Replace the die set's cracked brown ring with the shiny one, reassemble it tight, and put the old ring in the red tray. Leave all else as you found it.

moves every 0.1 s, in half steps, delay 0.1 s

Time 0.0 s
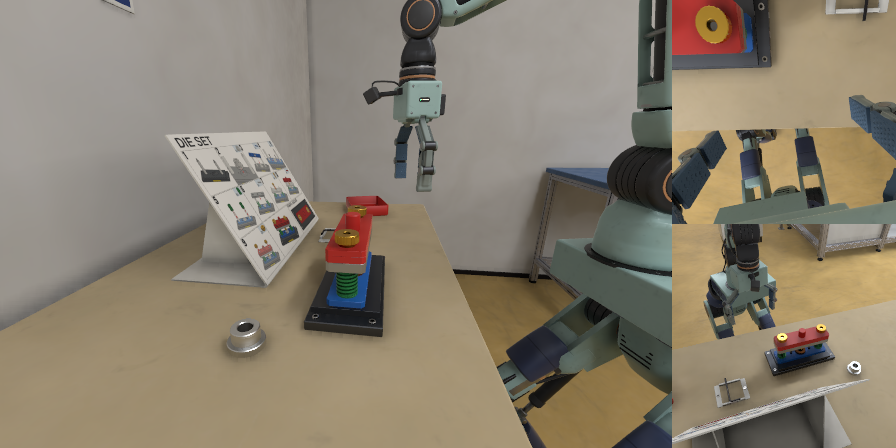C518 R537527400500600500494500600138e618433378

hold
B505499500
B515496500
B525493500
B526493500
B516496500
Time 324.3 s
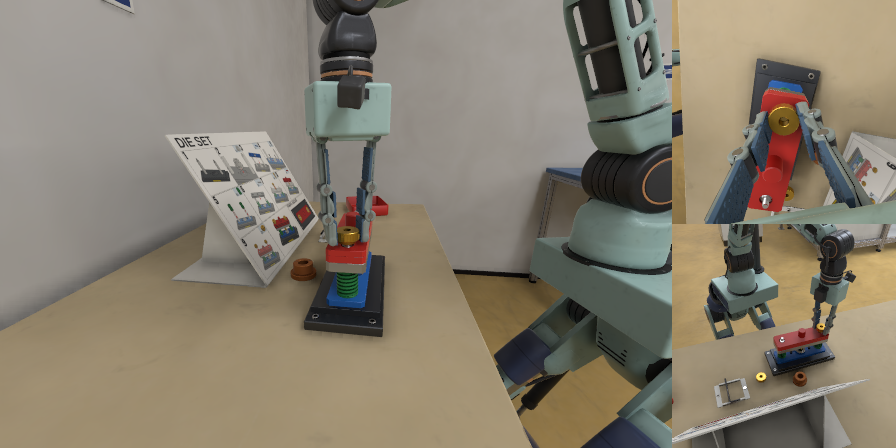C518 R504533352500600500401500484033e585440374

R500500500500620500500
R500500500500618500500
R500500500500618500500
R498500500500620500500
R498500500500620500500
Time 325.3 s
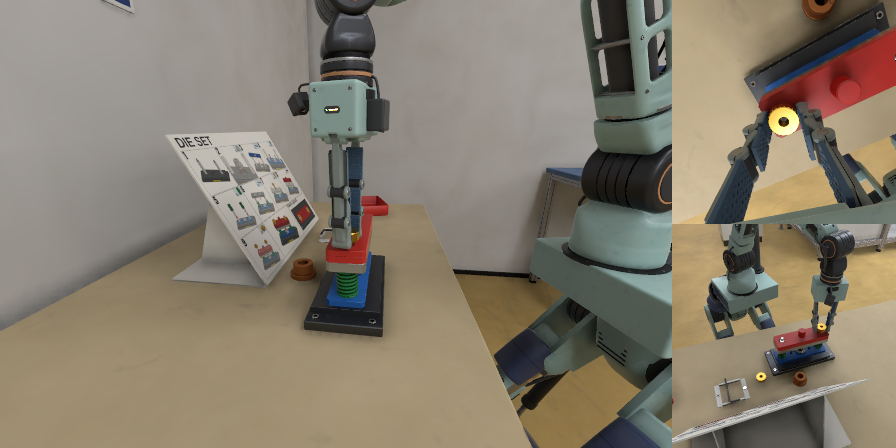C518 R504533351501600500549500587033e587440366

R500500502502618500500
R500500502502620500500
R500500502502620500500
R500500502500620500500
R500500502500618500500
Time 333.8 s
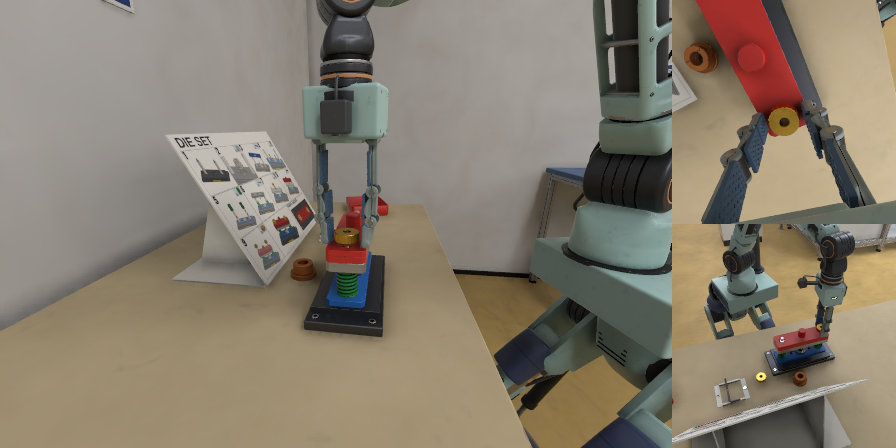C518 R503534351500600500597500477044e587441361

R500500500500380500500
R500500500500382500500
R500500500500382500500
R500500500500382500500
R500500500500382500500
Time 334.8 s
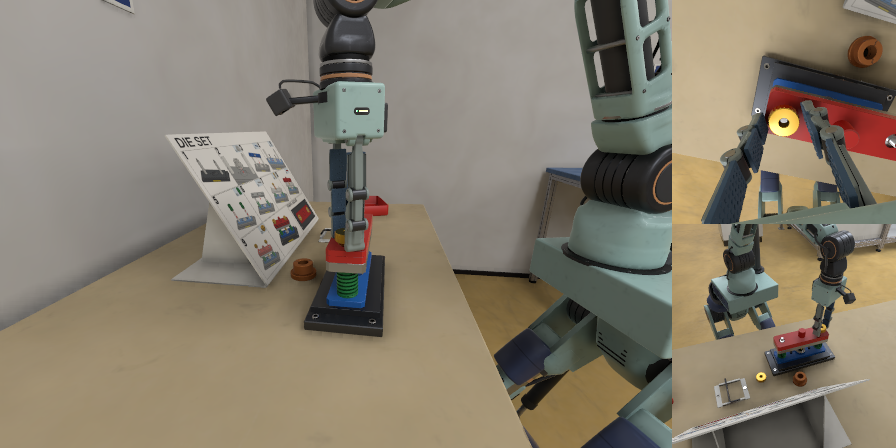C518 R503534351500600500457500590044e586440369

R500500500500382500500
R502500500500382500500
R500500500500382500500
R500500500500382500500
R500500500500382500500
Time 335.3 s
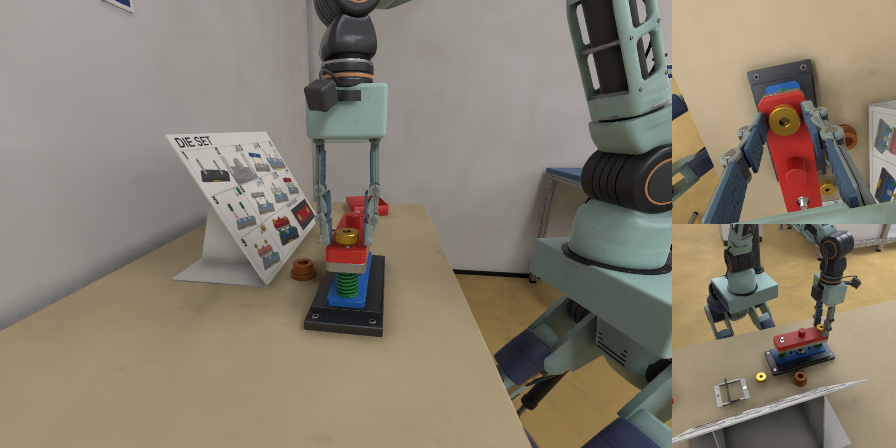C518 R504534351500600500400500500044e585440373

R500500500500382500500
R500500500500382500500
R500500500500382500500
R500500500500390500460
R498500500500432500460
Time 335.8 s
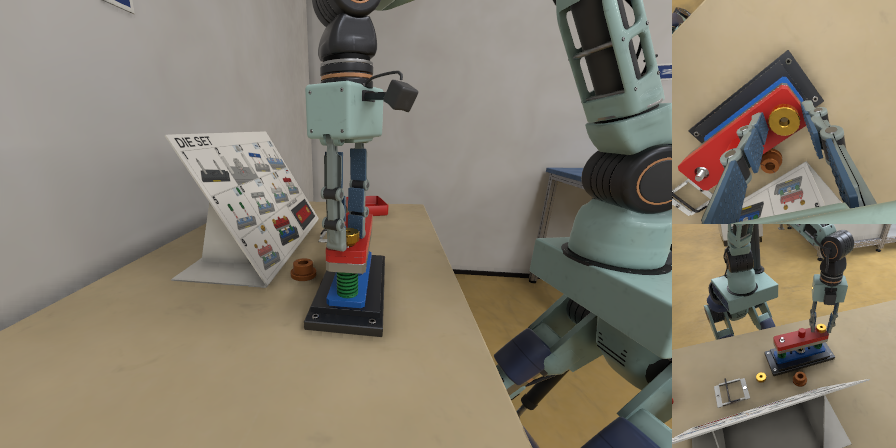C518 R504534351500600500456500410044e584441378

R500500500500476500460
R500500500500496500464
hold
hold
R502500500500510500500
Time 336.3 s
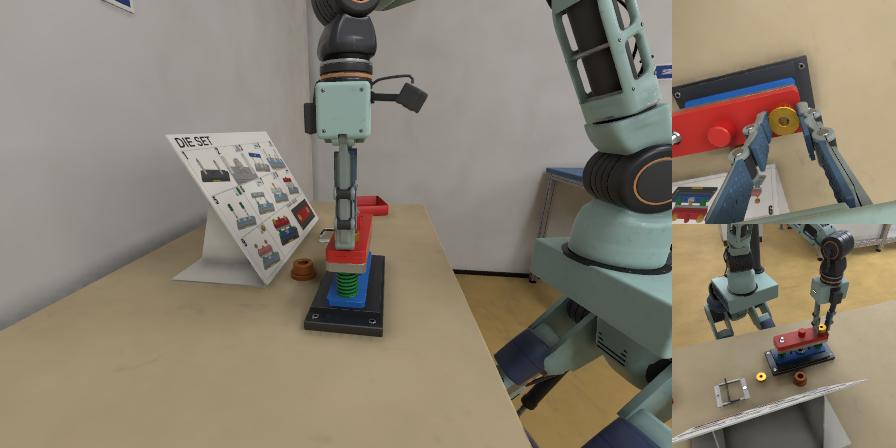C518 R503534351500600500486500401032e583441379

R502500500500552500500
R502500500500594500500
R500500500500616500500
R500500500500620500500
R500500500500618500500
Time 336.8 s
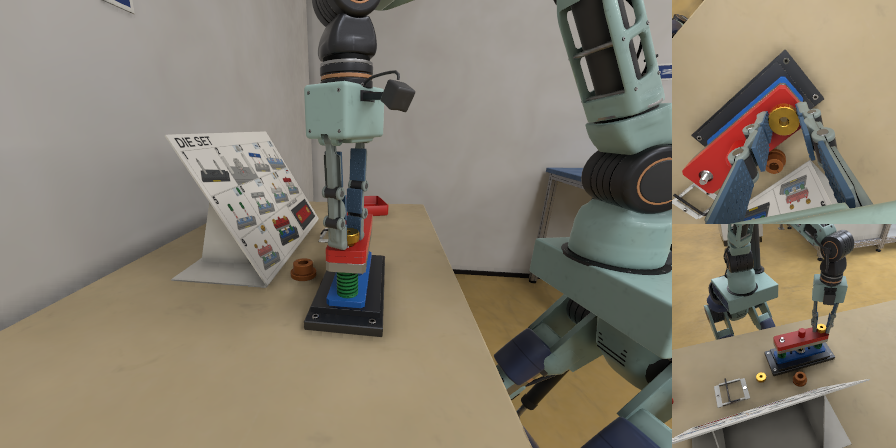C518 R503534351500600500442500419032e584441377

R500500500500616500500
R500500500500618500500
R500500500500618500500
R500500500500620500500
R500502500500620500500
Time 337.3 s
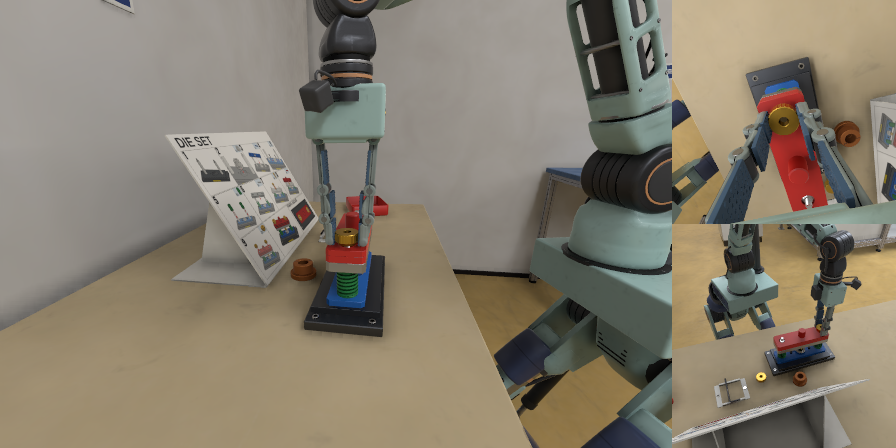C518 R504534352500600500404500528032e585440372

R500502500500620500500
R500502500500618500500
R500502500500618500500
R500502500500618500500
R500502500500618500500
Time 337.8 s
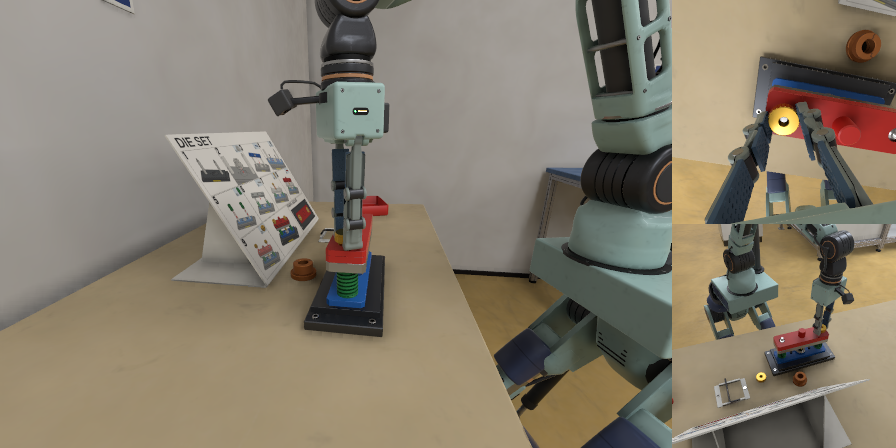C518 R504534351500600500473500596032e586440368

R500502502500618500500
R500502502500620500500
R500502502500620500500
R500502502500618500500
R500502502500618500500
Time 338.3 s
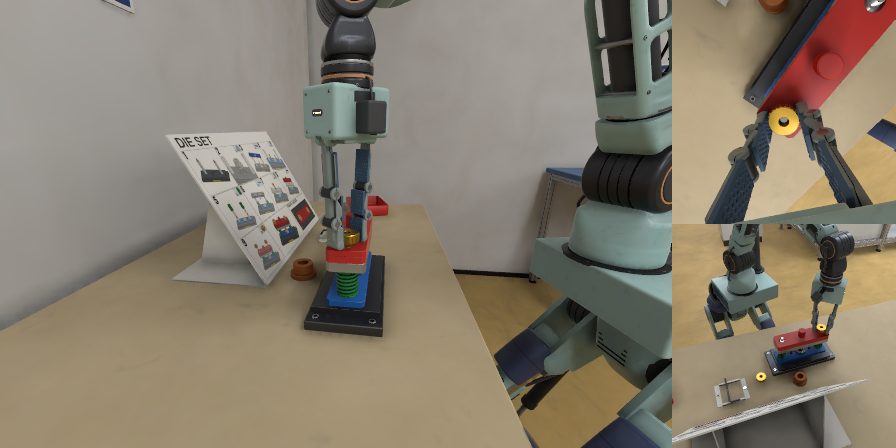C518 R504534351500600500582500557032e587440364

R500502502500620500500
R500502502502618500500
R500502502502616500500
R500502502500610500500
R500502502500568500500
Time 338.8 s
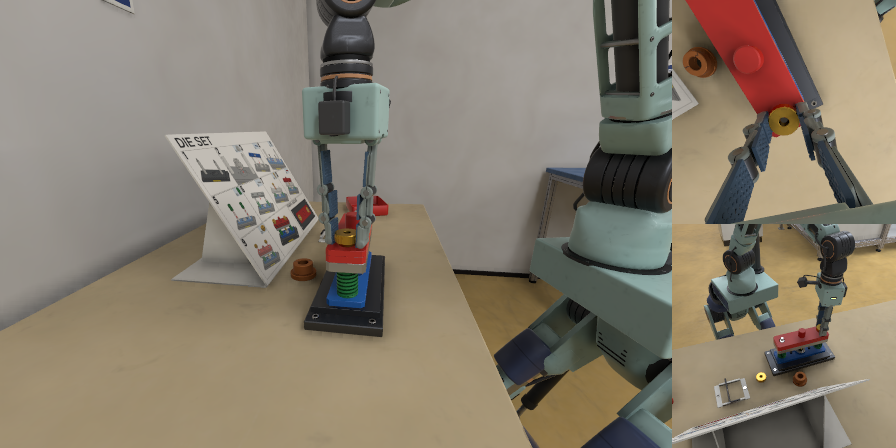C518 R503534351500600500587500451032e587441360

R500500502500526500500
hold
hold
R500500502500500500512
hold
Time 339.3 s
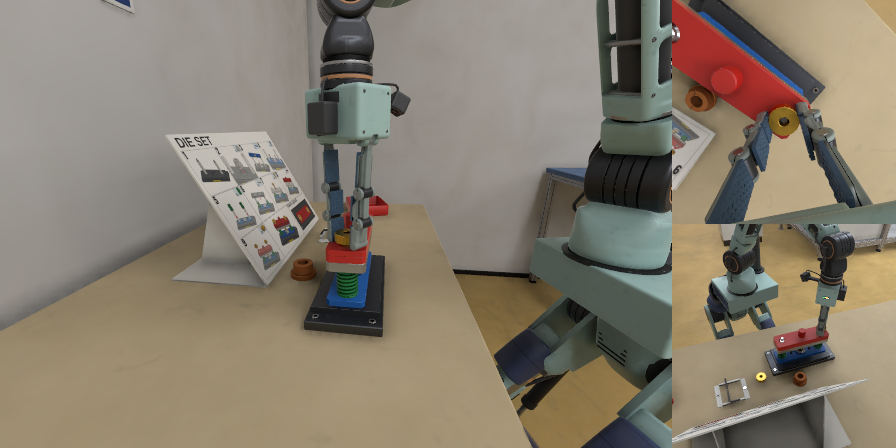C518 R503534351500600500568500427032e588441359

hold
R500500498
R500500498500492500500
R500500500500452500500
R500500500500412500500
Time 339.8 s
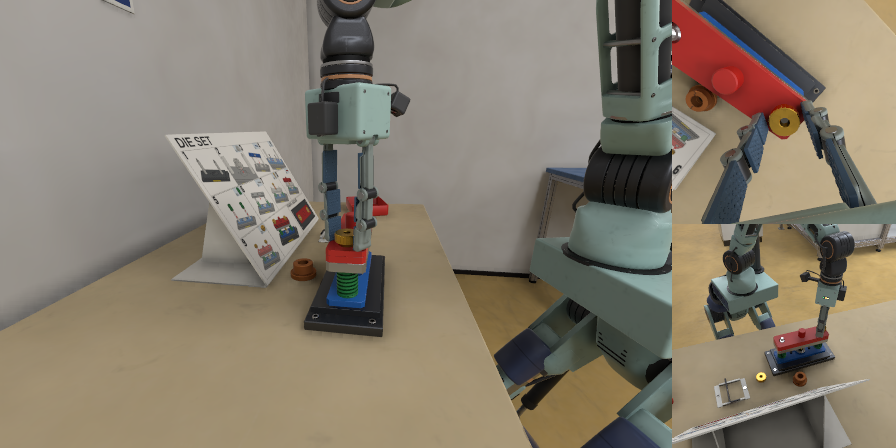C518 R504534351500600500570500428044e588441359

R500500500500394500500
R500500500500392500500
R500500500500390500500
R500500500500390500500
R500500500500392500500
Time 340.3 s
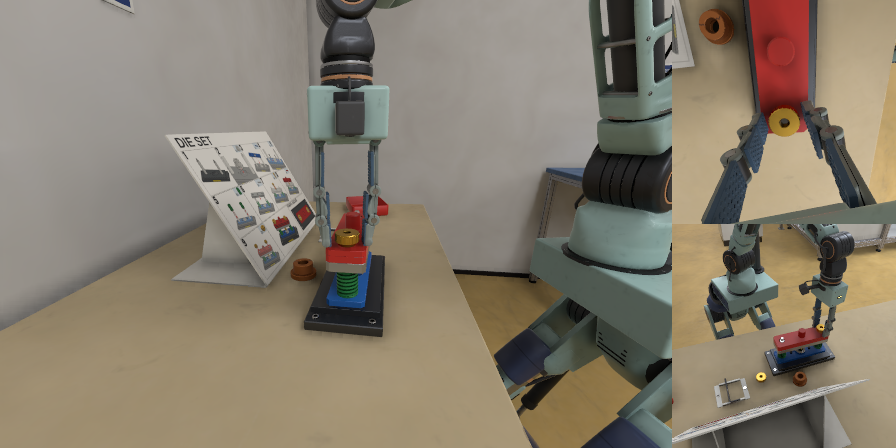C518 R503534352500600500599500514044e587440363

R500500500500392500500
R500500498500390500500
R500500500500390500500
R500500500500390500500
R500500500500390498500
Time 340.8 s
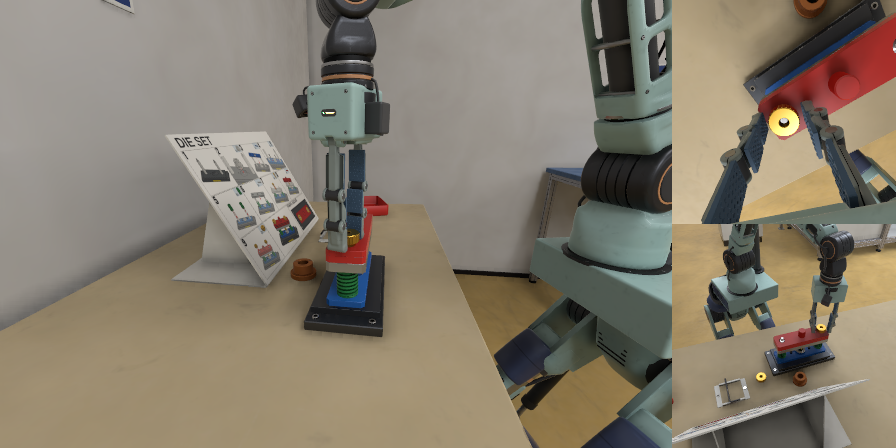C518 R503534351500600500538500592044e587440367

R500500500500392498500
R500500500500390500500
R500500500500392500500
R500500500500390500500
R500502500500390500500
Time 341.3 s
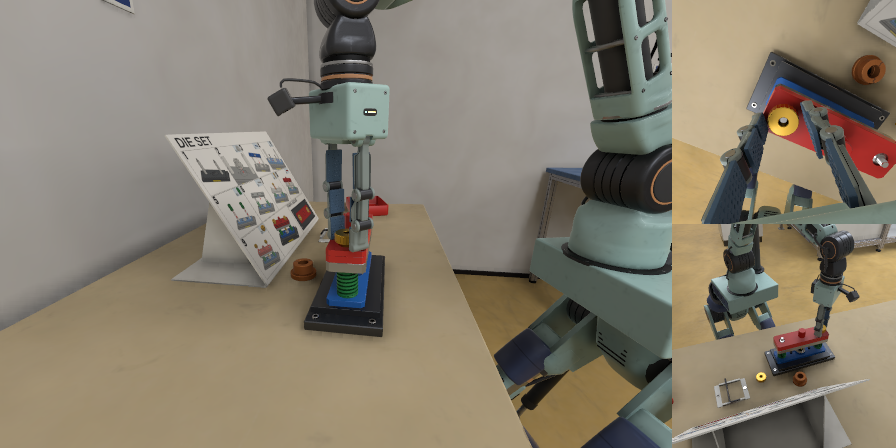C518 R504534351500600500440500580044e585440370

R500500500500390500500
R500500500500390500500
R500500500500390500500
R500500500500392500500
R500500500500400500500e501500506
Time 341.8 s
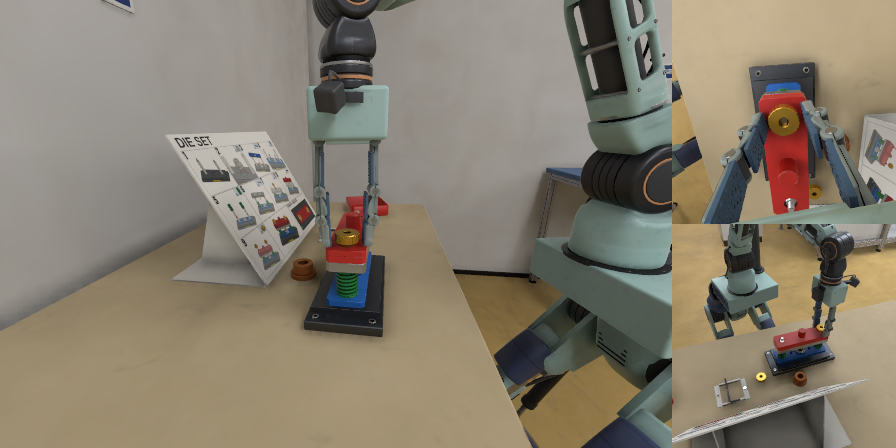C518 R504534351500600500401500488044e585441374

R500500500500436500500
hold
hold
R500500500500500500460
R500500500500500500460
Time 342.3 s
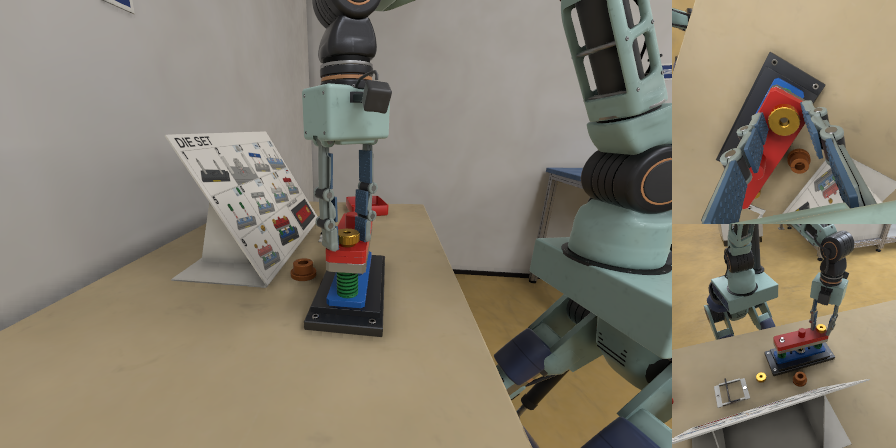C518 R504534352500600500417500444044e584441375

R500500500500500500460
R500500500500500500467
hold
hold
R500500500500508500500
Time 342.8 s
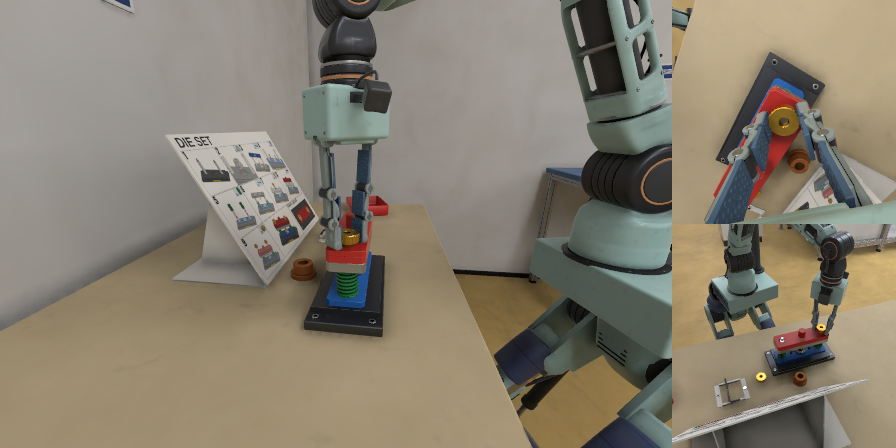C518 R504534351500600500418500443032e584441375

R500500500500546500500
R500500500500588500500
R500500500500606500500
R500500500500608500500
R500500500500608500500
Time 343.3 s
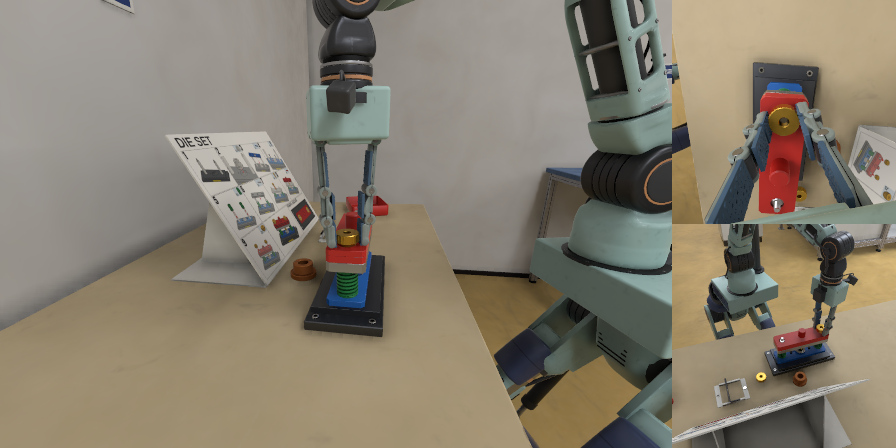C518 R504534351500600500400500495032e585441373

R500500500500608500500
R500500500500610500500
R500500500500610500500
R500500500500610500500
R500500500500610500500
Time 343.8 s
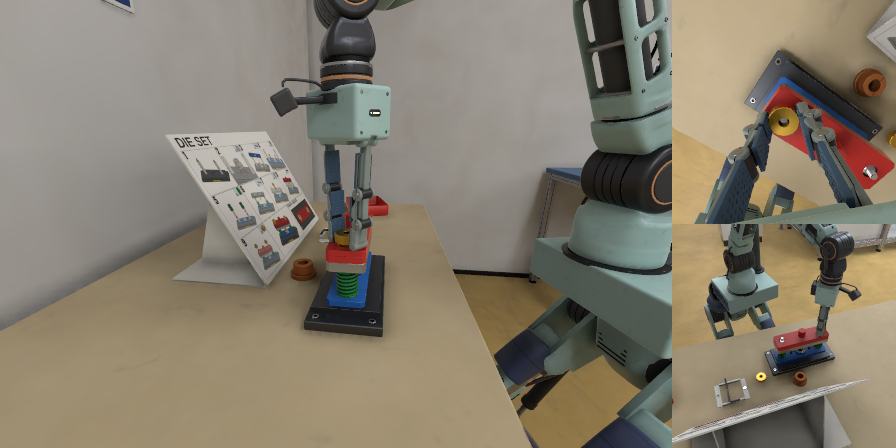C518 R504534351500600500444500583032e586440369

R500500500500610500500
R500500500500608500500
R500500500500610500500
R500500502500610500500
R500500502502608500500
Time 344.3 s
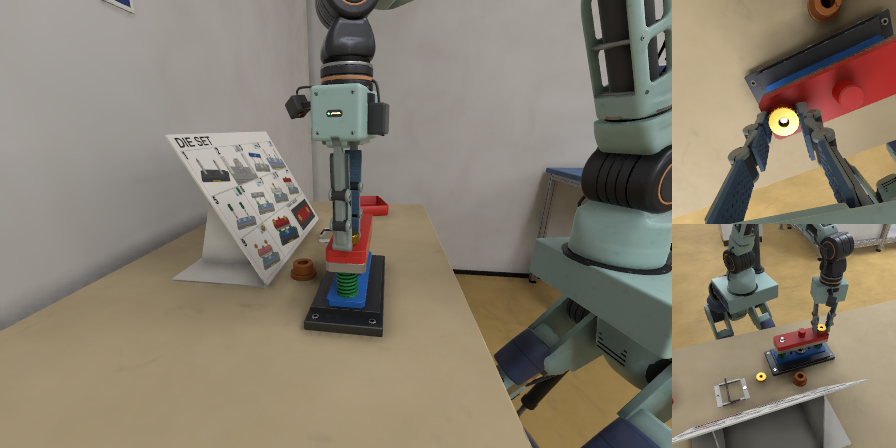C518 R504534351500600500533500594032e587440366

R500500502502610500500
R500500502500610500500
R500500502500610500500
R500500502500610500500
R500500502500610500500
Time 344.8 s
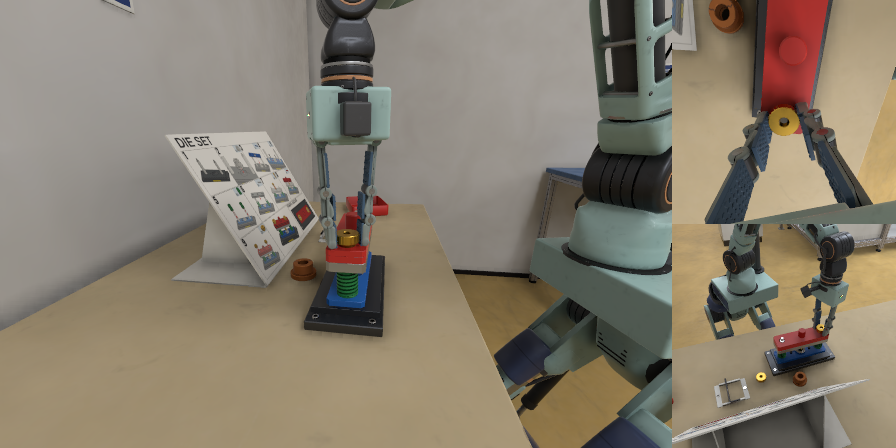C518 R504534351500600500600500509032e587441362

R500500502500612500500
R500500502500604500500
R500500500500566500500
R500500500500524500500
hold
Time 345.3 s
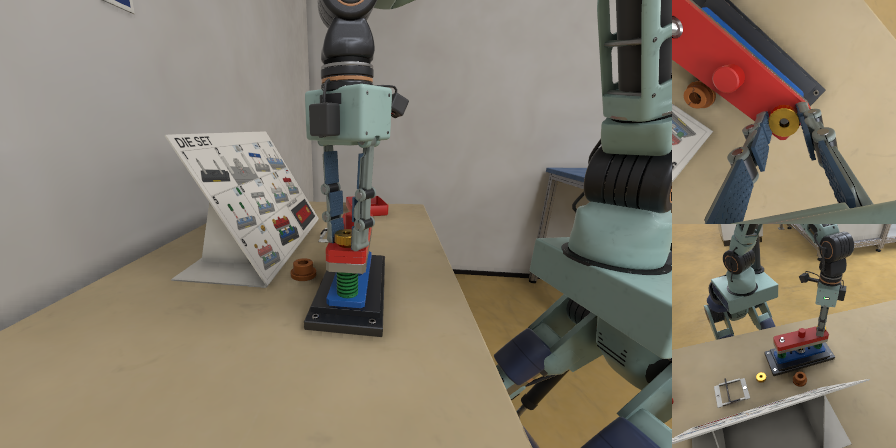C518 R504535351500600499570499429033e588441358

hold
R498500500502538500500
R498500500502572500500
R498500500500556500500
hold
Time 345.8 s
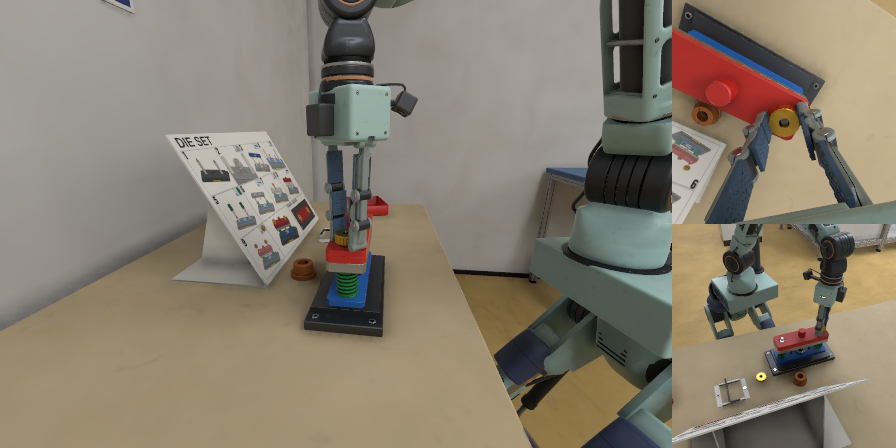C518 R504534351500600501548501412033e588441357

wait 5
R500500502
hold
hold
R500500502500502500519
hold
hold
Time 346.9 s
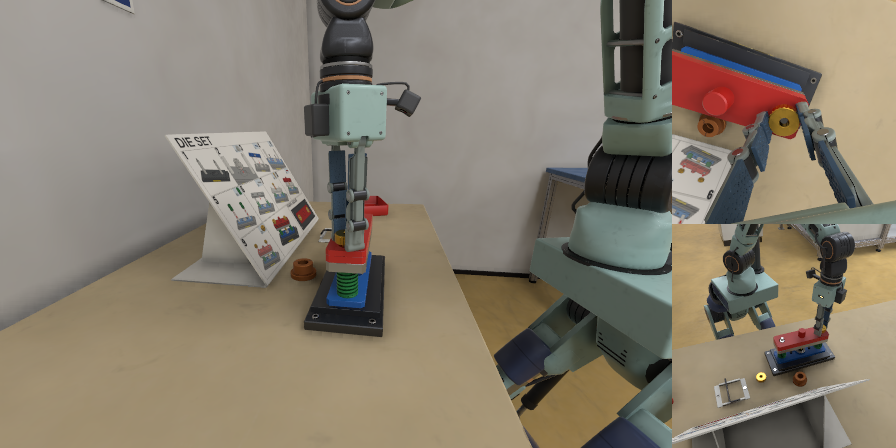C518 R504535351500600500540500408033e588442356

hold
hold
hold
R500494500500496500500
R500482500500490500500
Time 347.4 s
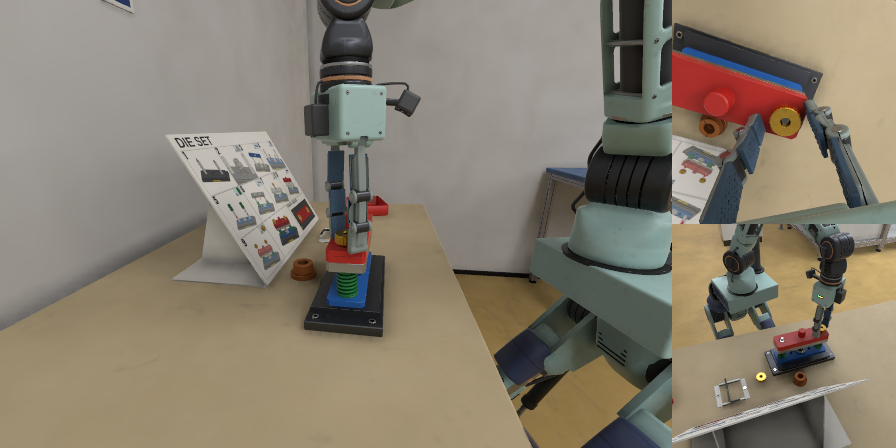C518 R503535352500600500539500408052e588442356

R502462500500472500500
R502444502500446500500
R499436514500422500500
R497442532500404500500
R497464553500396500500
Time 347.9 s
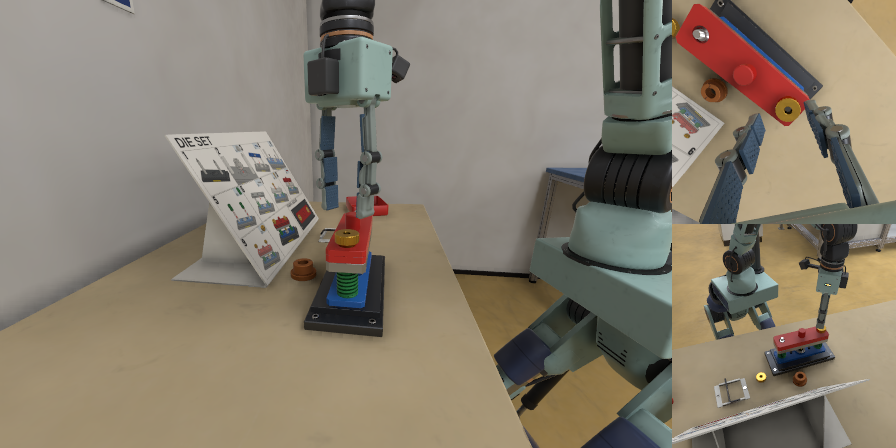C518 R504522354500600500578500437052e590440360

R496488575500394500500
R494508591500392498500
R494518601500392498500
R495522605500392500500
R495524605500390500500
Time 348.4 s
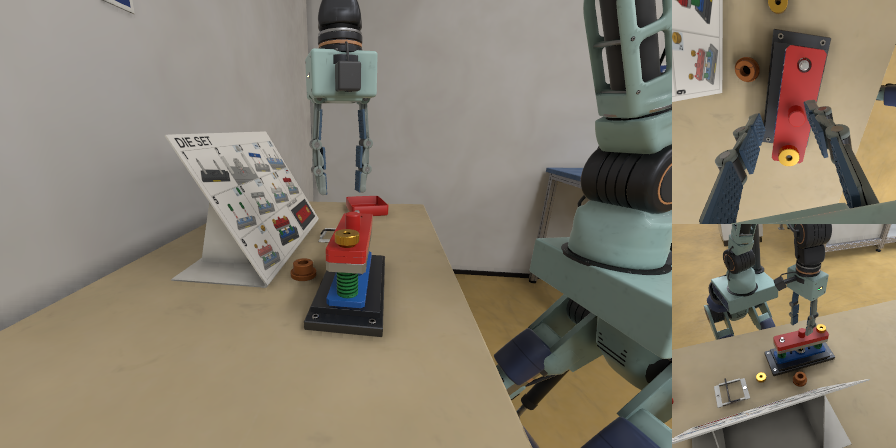C518 R502521377500600500595500533052e589439369

R494524603500392500500
R493524605502390500500
R495528597502390500500
R496538583502390500500
R496556565500390500500
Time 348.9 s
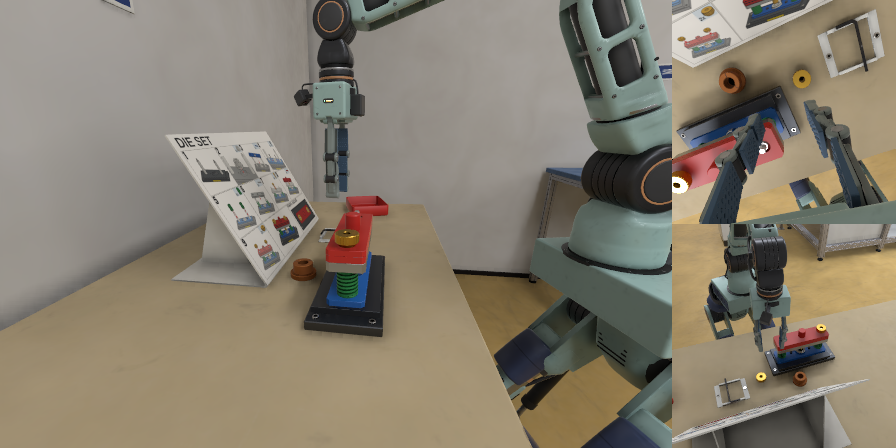C518 R501528404500600500521500598052e584441379

R499574541500392500500
R500582520502402500500
R501580506502414500500
R500562500500434500500
R500542498500456502500
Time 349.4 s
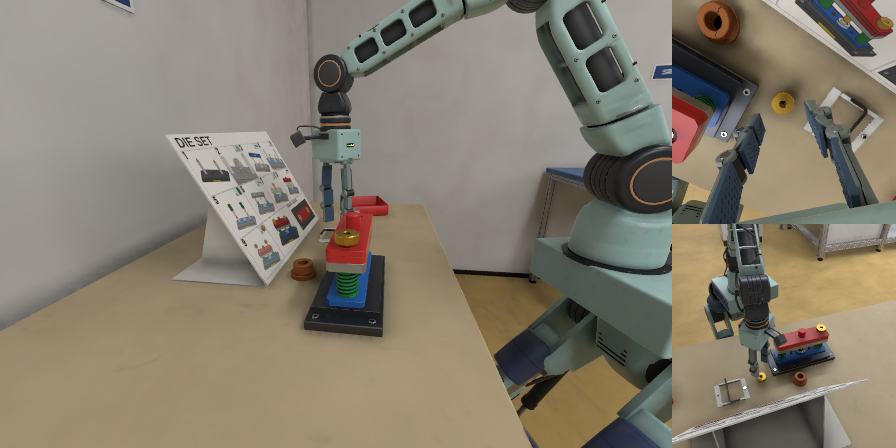C518 R501548412501600500436501577052e578445388

R500522500502476502500
hold
hold
hold
R500510500
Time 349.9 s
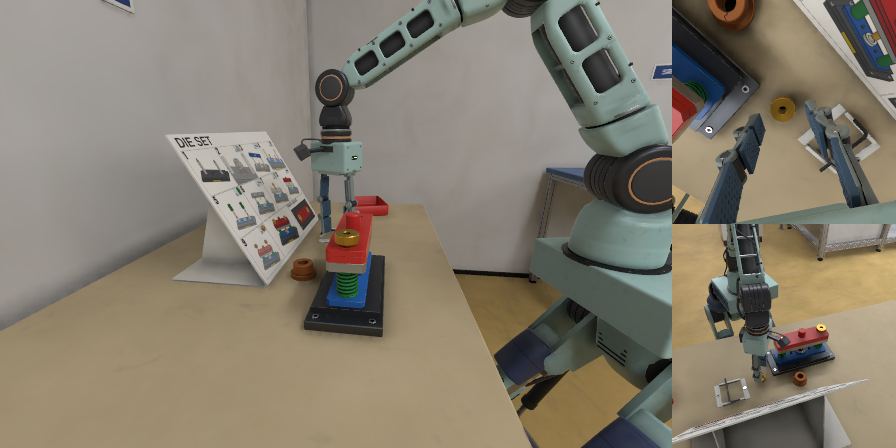C518 R501552412500600500425500566052e577446389

R502522500
R502536500
R502542500
R502536500
R500522500
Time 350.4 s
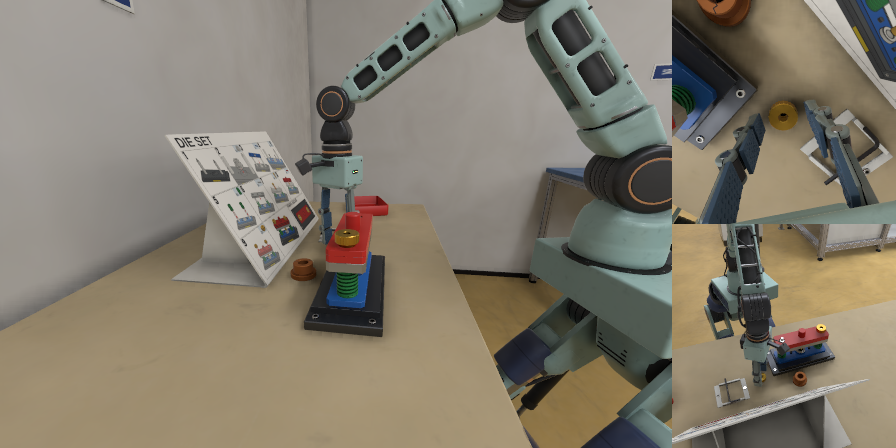C518 R501561412500600500425500566052e575448390

R500510500
hold
hold
R500498500500500500460
R500500500500500500460
R500500500500500500460
